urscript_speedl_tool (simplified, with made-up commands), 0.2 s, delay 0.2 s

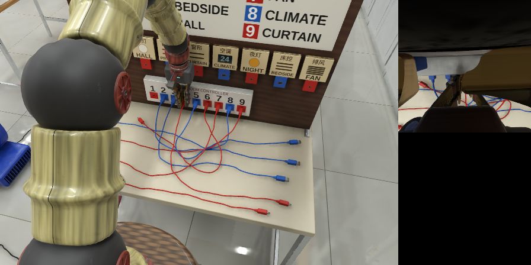R -67 719 806, 3 99 11, 97 0 -24, 12. Camera 820, -1 74 67, 100 1 0

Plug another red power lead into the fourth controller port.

speedl(in_tool([0.001, 0.001, 0.000, 0.00, 0.00, 0.00]), a=5)
rq_move(203)
